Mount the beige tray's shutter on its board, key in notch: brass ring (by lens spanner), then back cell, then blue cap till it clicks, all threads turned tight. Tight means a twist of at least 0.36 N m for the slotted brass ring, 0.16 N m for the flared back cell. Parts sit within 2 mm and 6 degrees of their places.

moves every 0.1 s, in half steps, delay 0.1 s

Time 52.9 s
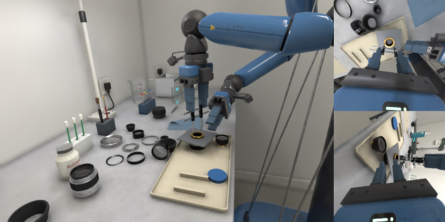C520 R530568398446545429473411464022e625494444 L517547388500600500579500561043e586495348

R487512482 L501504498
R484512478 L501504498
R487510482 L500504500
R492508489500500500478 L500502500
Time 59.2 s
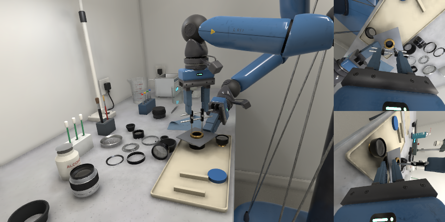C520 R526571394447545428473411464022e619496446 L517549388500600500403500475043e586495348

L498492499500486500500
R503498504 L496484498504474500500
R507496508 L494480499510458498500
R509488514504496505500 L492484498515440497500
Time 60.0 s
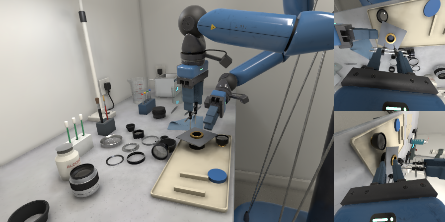C520 R526565399454549426494415448034e621495442 L514544388499598519454516413043e587495344

R461460505537440546500 L483492498522414480500
R458460503536434548500 L485490499521414477500
R457460505534432549500 L486490497522416475500
R458460503528430550500 L486490497524418472500
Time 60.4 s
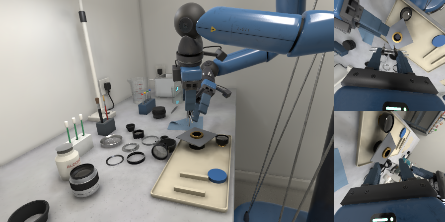C520 R517556400473556422551440439052e609497442 L510542387498594534520534408043e587495342

R458458503524428550500 L487490498524418467500
R460458504519428550500 L487490498523418464500
R459460506515428550500 L485490499523422460500
R463464506510434546500 L485490499525424456500
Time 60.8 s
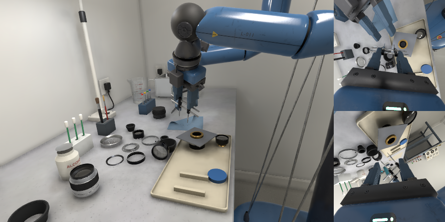C520 R508547401494562422594477474052e590498443 L507540387497587549577533446043e586495340

R469466504507442539500 L486488497523426456500
R479476502504458527500 L488490496519434458500
R487484500501474516500 L489490499517444462500
R496494500501488507500 L494492499515460472500
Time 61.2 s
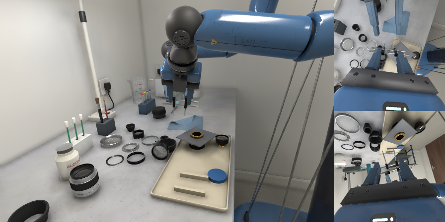C520 R502542402506564424600499507052e578496443 L504538387496579561600508496043e585495338

R499498502501498503500 L496496498509476482500
R502500501 L498498499504488493500
hold
L502500501500500500500
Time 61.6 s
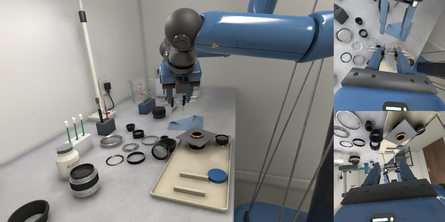C520 R502541402506565424600500508052e578496443 L503538386495577564600500508043e585495338

hold
R501500498
R501504494498498499500 L500498500
R500510487495496497500
R499518479494496495500
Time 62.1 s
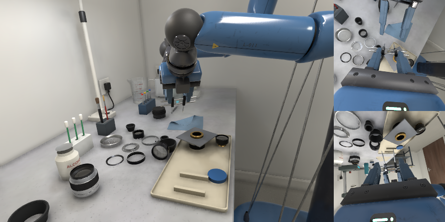C520 R502542401507564423600500509052e577496443 L503538386495577564600500508043e585495338

R500524473496496495500
R500522473497496496500
R503518477
R503510486
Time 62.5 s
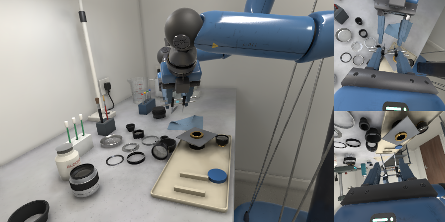C520 R502547395512561421599496512052e574495442 L503538386495577564600500508043e585495338

R503502495500500500477
R501500498
hold
hold
